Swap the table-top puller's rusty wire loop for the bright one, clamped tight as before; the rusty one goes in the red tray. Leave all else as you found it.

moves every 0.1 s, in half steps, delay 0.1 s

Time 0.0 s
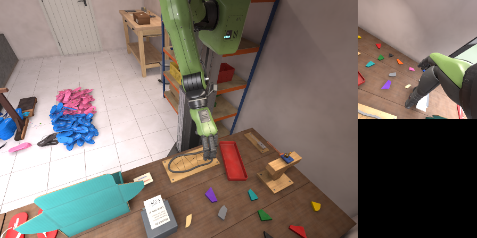C541 R530617353500600500536500407096t515488623i521606624m504606625r487607622e495504396

hold
Rm500498500
Ri498500500m500481499r500489501
Ri496500500m500456485r500458494
Ri495500500m502444462r502436467
Rm502458456r503448447
Ri498500500m502481468r502476456
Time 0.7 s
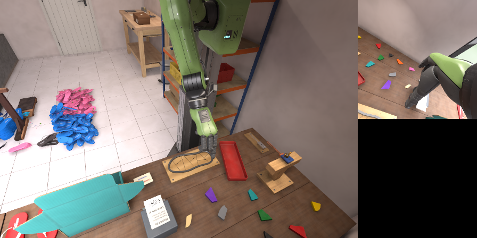C541 R530617353500600500536500407073t515488623i516605624m505548592r489543592e495504396

Rr501496478
Rm500499493r500499493
Rm500500495r500500495
R500502500r500501496
R500510500e500510500
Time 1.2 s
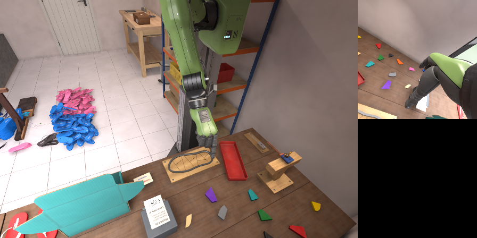C541 R530618353500600500536500407072t515488623i516605624m506544575r490540567e495504396

R500522500e500522500
R500532500e500534500
R500540500e503540498
R502550499e509546496
R503556500e512550493
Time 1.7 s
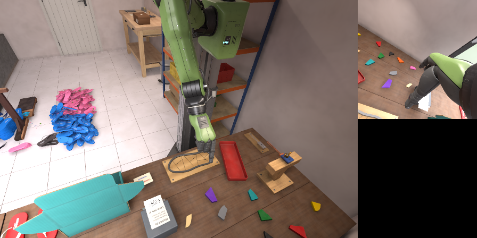C541 R530627353500600500536501407072t515488623i516605624m506544574r490540566e496513395

R503552500e506548495
R500548500e502546499
R500546500e500544500
R500544500e500544500
R500548500e502546499
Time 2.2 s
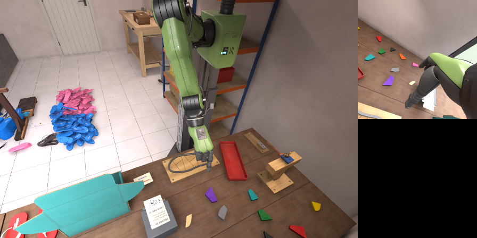C541 R530640353499600501535501407072t515488623i516605624m506544574r490540566e497526395

R500548500e502546499
R502546499e502544499
R502544499e500544500
R500546500e502544499
R501548502e502546499
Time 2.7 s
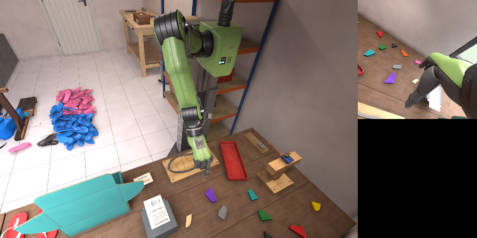C541 R530652353499600501535501407072t515488623i516605624m506544574r490540566e497538395

R501548502e502546499
R500546500e500544500
R500544500e498544501
R500546500e500546500
R500544500e500544500
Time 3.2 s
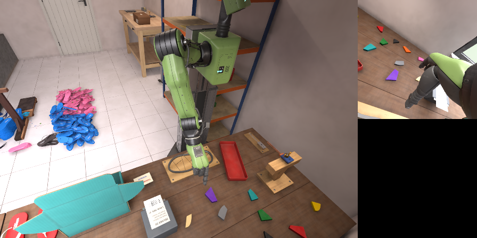C541 R530665353499600501535501407072t515488623i516605624m506544574r490540566e496551395

R500538500e494542505
R500528500e491532504
R500516500e497518502
hold
hold
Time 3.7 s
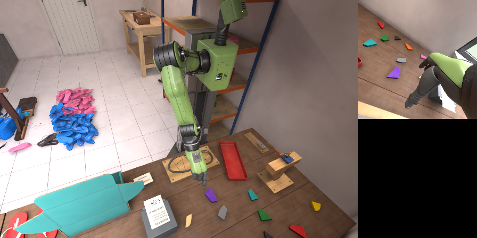C541 R530671353500600500536500407072t515488623i516605624m506544574r490540566e495558396

hold
B500500497
B500500491
B500500483
B500500475
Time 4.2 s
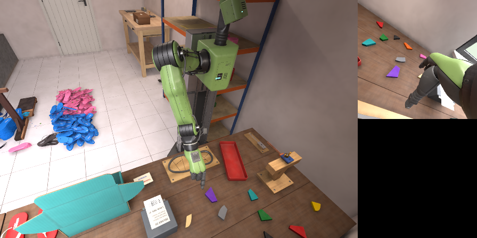C541 R526671354500600500534500406072t515488623i516605624m506544574r490540566e493557397

R498500501 B500500467
B500500459
R498500501 B500500452
R499500501 B500500446
R499500501 B500500440
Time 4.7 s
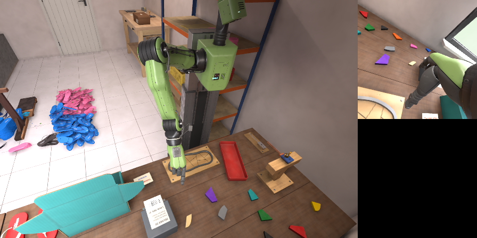C541 R503671360500600500518500402072t515488623i516605624m506544574r490540566e477558408

B500500434
R499500502 B500500430
B500500426
B500500422
B500500419
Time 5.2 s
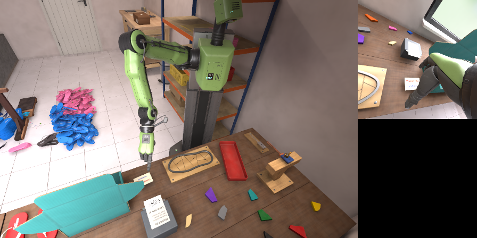C541 R467672379500600500492500400072t515488623i516605624m506544574r490540566e455558432

B500500417
B500500416
B500500415
B500500416
B500500418
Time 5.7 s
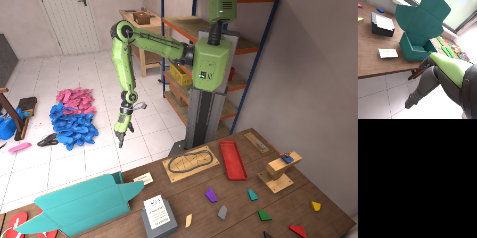C541 R434671411500600500461500408072t515488623i516605624m506544574r490540566e439558466

B500500420
B500500423
B500500426
B500500430
B500500435
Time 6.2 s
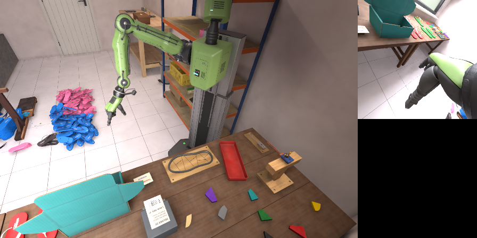C541 R414671449500600500437500422072t515488623i516605624m506544574r490540566e434558500

B500500441
B500500448
B500500454
R501500498 B500500461
B500500469
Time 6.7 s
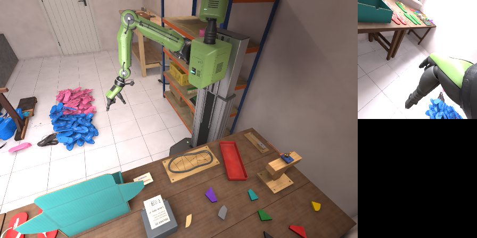C541 R407671476500600500423500436072t515488623i516605624m506544574r490540566e436558523

B500500477
R499500498 B500500484
R499500496 B500500492
B503500498
R501500497 B511500501
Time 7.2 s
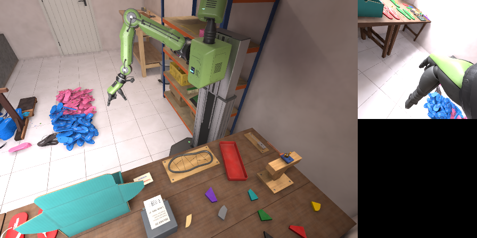C541 R405671483500600500420500440072t515488623i516605624m506544574r490540566e437557528

B521500501
B532500500
B541500500
B549500500
B555500499
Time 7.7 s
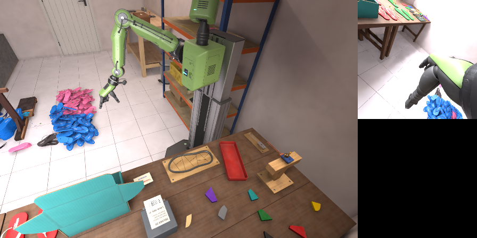C541 R391671472500600500420500440072t515488623i516605624m506544574r490540566e422557517

B560500499
B565500499
B568500499
B569500499
B568500499
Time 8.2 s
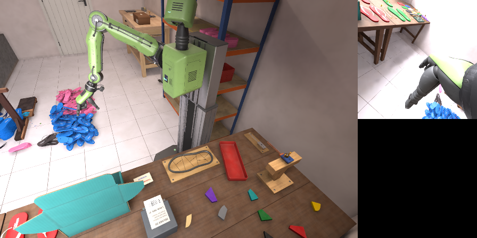C541 R363671452500600500420500440072t515488623i516605624m506544574r490540566e395557496

B566500499
B563500499
B558500500
B551500500
B543500500
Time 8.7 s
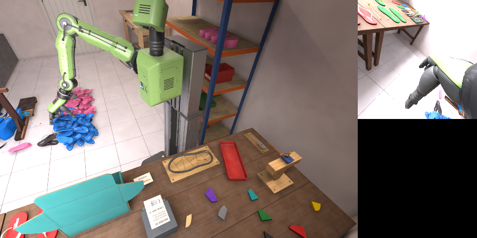C541 R336672432500600500420501440072t515488623i516605624m506544574r490540566e369557477

B535500499
B526500499
B516500500
hold
hold
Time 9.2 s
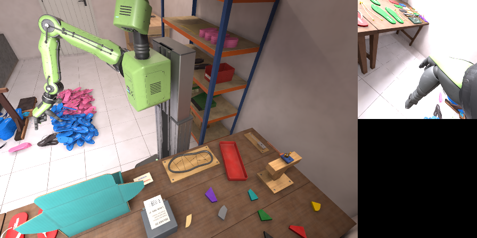C541 R326672425500600500420501440072t515488623i516605624m506544574r490540566e359557470

B500500500
B501500504
B501500514
B500500529
R501500497 B500500543
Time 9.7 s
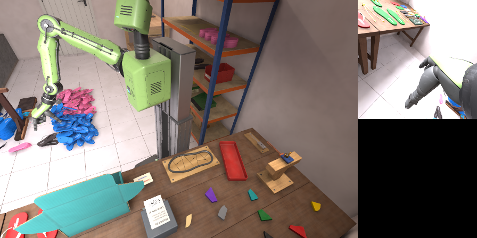C541 R327671419500600500422500437072t515488623i516605624m506544574r490540566e358557465

R503498495 B500500554
B500500563
B500500570
B500500575
B500500576
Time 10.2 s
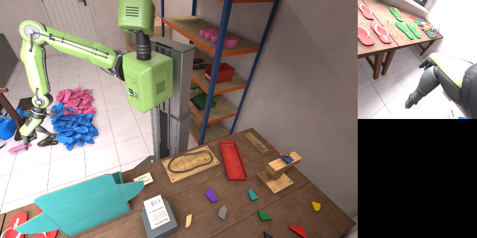C541 R337671384500600500439500421072t515488623i516605624m506544574r490540566e356557436

B500500573
B500500569
B500500562
B500500552
B500500539
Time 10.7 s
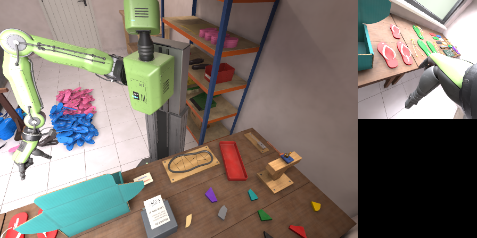C541 R355671352500600500460500408072t515488623i516605624m506544574r490540566e361557407

R500500502 B500500526
B500500512
R497500504
B500500501
R500498502 B500500503
